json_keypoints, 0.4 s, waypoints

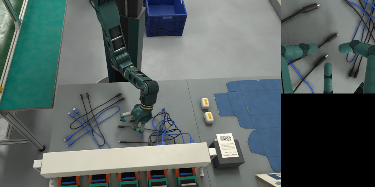R 399 249 38, 22 -48 -85, -62 -74 26, 47, tips 0 -32 140, 28 16 139, -28 16 139. Base. Camera 838 427 1086, -50 -15 -85, -35 94 4
{"arm": {"points": [373.1, 306.8, 140.0, 420.1, 273.8, 29.3, 378.5, 223.8, 47.2], "thumb": [0.0, -32.2, 140.2], "index": [27.7, 16.0, 138.9], "middle": [-27.6, 16.0, 138.8]}, "base": [0.0, 0.0, 0.000]}

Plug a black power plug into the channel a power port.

{"arm": {"points": [385.4, 296.3, 131.2, 424.9, 254.7, 22.9, 392.5, 219.4, 36.1], "thumb": [0.0, -25.1, 136.6], "index": [18.5, 10.3, 136.7], "middle": [-18.5, 10.3, 136.7]}}
